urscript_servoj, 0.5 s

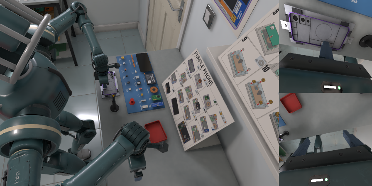R joints -13 124 21 119 -58 78 -144, 358 -320 281, 0 0 -100, 0 -100 0, 110. L joints 78 58 -107 132 -113 75 -102, 303 205 29, 0 0 -100, -1 -100 0, 0. Torso joints 393. Base. Camera 302 -531 1004, 16 55 -82, 97 -22 4
servoj([-0.2309, 2.1708, 0.3663, 2.0789, -1.0149, 1.3661, -2.5103]) # right
rq_move(0) # right
servoj([1.3598, 1.0103, -1.8653, 2.2999, -1.9809, 1.3058, -1.7882]) # left
rq_move(255) # left
set_torso([0.393])
set_base([0.000, 0.000, 0.0000])

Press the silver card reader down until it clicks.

servoj([-0.2416, 2.1783, 0.3719, 2.0714, -1.0110, 1.3636, -2.5126]) # right
servoj([1.3161, 0.9948, -1.8850, 2.2619, -2.0281, 1.2701, -1.7907]) # left
rq_move(254) # left
